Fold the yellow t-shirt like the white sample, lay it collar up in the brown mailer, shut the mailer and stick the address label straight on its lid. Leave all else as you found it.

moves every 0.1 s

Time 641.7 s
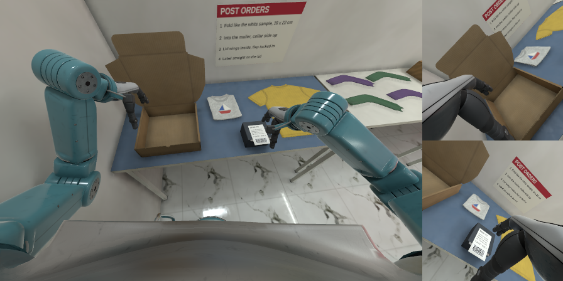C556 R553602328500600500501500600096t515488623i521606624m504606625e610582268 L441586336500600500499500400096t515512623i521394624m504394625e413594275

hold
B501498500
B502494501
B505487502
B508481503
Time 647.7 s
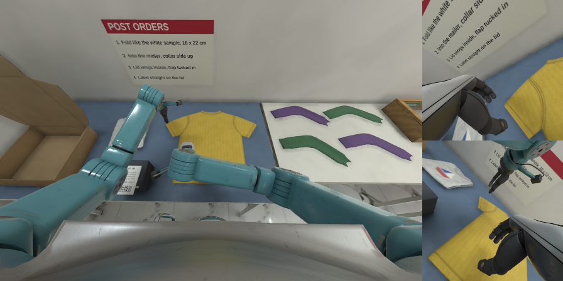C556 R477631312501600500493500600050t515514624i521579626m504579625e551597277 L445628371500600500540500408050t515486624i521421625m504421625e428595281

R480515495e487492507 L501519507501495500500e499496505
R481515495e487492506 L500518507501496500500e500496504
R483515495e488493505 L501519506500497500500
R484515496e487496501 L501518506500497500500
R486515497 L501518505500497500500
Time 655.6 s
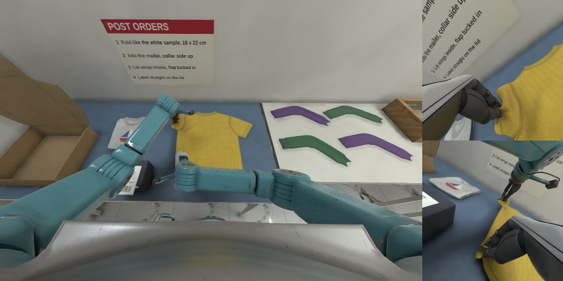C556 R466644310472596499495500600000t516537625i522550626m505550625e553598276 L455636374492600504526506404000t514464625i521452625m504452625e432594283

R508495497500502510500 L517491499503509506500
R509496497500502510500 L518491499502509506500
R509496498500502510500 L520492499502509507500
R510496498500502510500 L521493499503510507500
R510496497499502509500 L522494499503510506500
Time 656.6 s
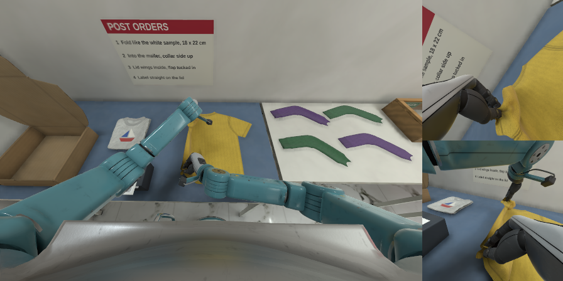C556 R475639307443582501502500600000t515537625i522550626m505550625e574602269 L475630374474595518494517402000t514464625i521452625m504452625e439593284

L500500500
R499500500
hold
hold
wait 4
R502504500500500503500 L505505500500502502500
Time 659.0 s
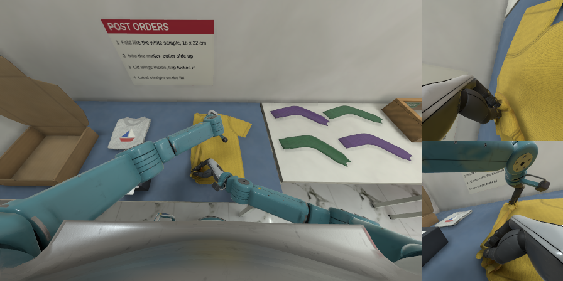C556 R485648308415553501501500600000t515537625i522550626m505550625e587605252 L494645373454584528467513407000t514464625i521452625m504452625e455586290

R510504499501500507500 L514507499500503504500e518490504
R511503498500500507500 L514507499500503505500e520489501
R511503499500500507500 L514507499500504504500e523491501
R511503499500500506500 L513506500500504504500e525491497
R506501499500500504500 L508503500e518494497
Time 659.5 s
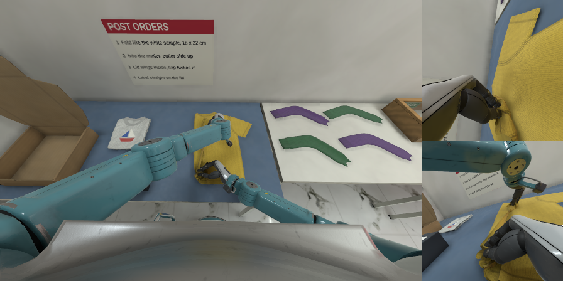C556 R490649308410543501501500600000t515537625i522550626m505550625e588607243 L501648373450581531460511409000t514464625i521452625m504452625e466581290

Le507499498
R500500500
L500501500
hold
hold
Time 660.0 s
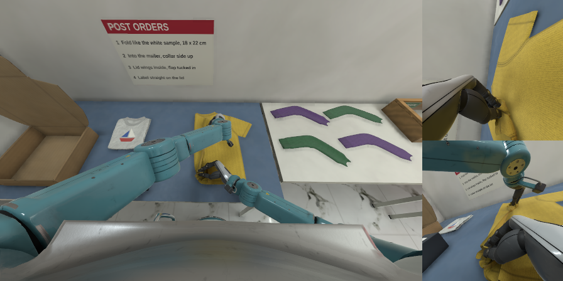C556 R490649308409542501501500600000t515537625i522550626m505550625e588607242 L501648373450581531460511409000t514464625i521452625m504452625e468580289

hold
hold
Re502499504
R499499500500500499500 L499499501
R495494500500500495500 L494493501500497497500e484501507
R490490500500500490500 L488486501499493493500e469500513
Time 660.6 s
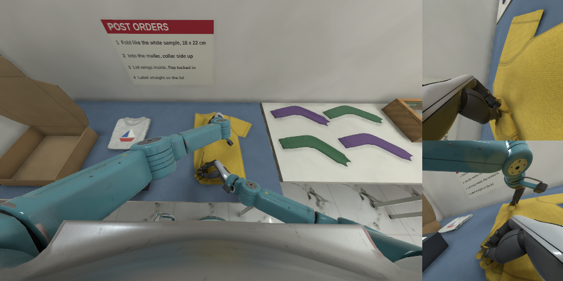C556 R489648308412547501502500600000t515537625i522550626m505550625e590606246 L500646373451582530463512408000t514464625i521452625m504452625e465580291

R487489500500500486500 L483484501499492490500e464498514
R487490500500500485500 L481485501499492490500e466496513
R487490499499500485500 L480486500498491490500e469496509
R486492499499500486500e488493530 L479488501498491490500e471499506
R485493500500499486500 L478490502498491490500e472500503
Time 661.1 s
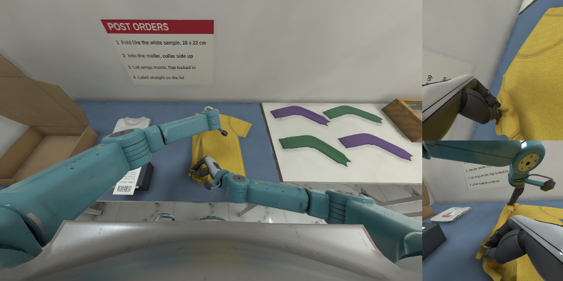C556 R483643308426568501502500600000t515537625i522550626m505550625e588601263 L490639373463591521480514403000t514464625i521452625m504452625e448579296

R485494500500499485500 L477492501498492490500
R485495499500500485500 L476494500499492491500
R484496499500500486500 L475497500499491491500
R483498500500499486500 L474499501498489490500
R483500500500499485500 L472501502497488490500
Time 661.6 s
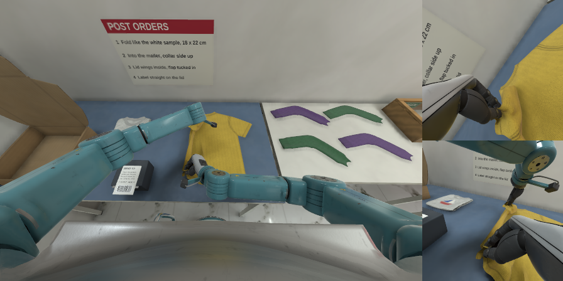C556 R475642307447585501501499600000t515537625i522550626m505550625e575600273 L478637373477597513500513401000t514464625i521452625m504452625e435580295

R482502500500498485500e465495515 L469504501496487491500
R480502500500498485500e463493514 L467506501497486491500
R480503500500498485500 L467507501497486490500
R481504499500498485500 L467508501497486490500
R483505499500498485500 L468508500497486491500
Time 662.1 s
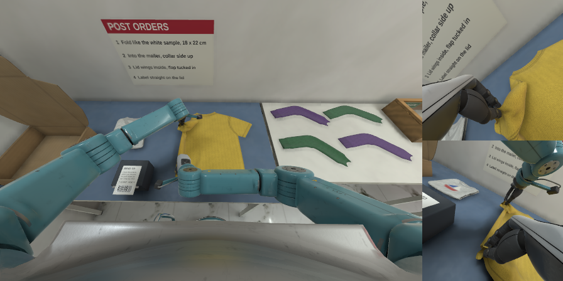C556 R466645307472596500497500600000t515537625i522550626m505550625e556597278 L461641373493600503526505404000t513464625i521452625m504452625e425582292

R484504500500498485500 L471509500497487491500
R487504500500499488500 L475509500498489494500
R489504499500499492500 L478508501499491498500
R491505499500499494500 L481508500500493500500
R492505499501499495500 L481509500500494500500
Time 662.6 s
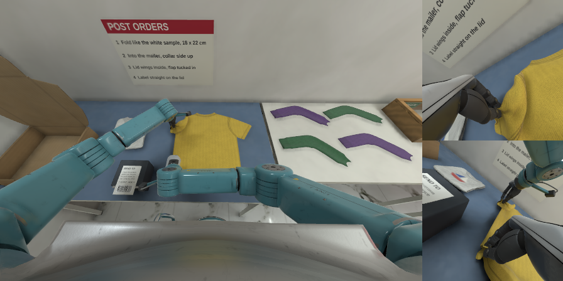C556 R461647307489599499495500600000t515537625i522550626m505550625e541594278 L449645373500600500543500410000t513464625i521452625m504452625e421583290

R492506499501498494500e484493501 L482509500500494500500
R492506499500498494500e483490503 L483509500500493501500
R494506500500499494500e484490503 L485509500501493501500
R495505499500499495500e486492501 L488509500501494500500
R497503500500499497500e491495500 L492507500500496500500
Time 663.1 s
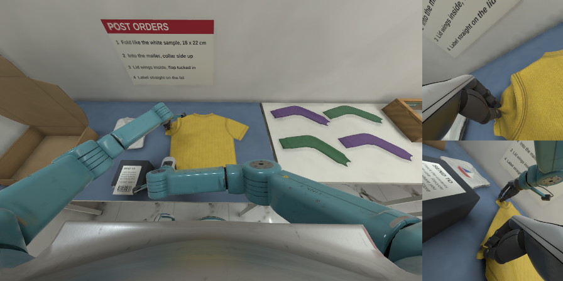C556 R458650307499600500493500600000t515537625i522550626m505550625e533590279 L441650373500600500553500415000t513464625i521452625m504452625e420585289

R499501500e497498500 L497503500
hold
R501500499500500500500
hold
hold
R500501500
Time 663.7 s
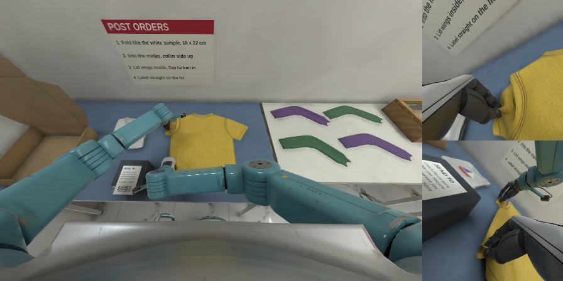C556 R458650307500600500492500600000t515537625i522550626m505550625e533589279 L441651373499600500553500415000t513464625i521452625m504452625e421585289

hold
R499502500 L500501500
L500502500
R500502500 L500502500
R500502500 L500502500
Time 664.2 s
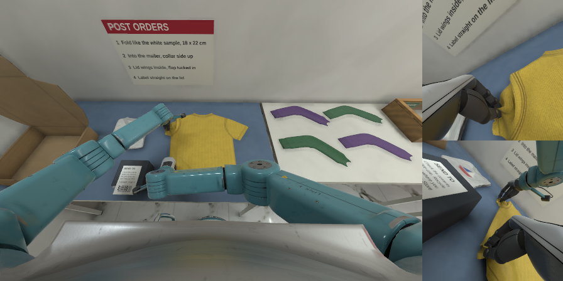C556 R458651307500600500492500600000t515537625i522550626m505550625e532590279 L441651373499600500553500415000t513464625i521452625m504452625e421585289

L500502500
R500501499
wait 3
Rt504534483i497477488m500490494 Lt506465483i497521489m501511494
Rt502516493i499495497m499504498 Lt504483493i499504497m500496499
Rt500488500i500518501m499523501 Lt502511500i500480502m500478501
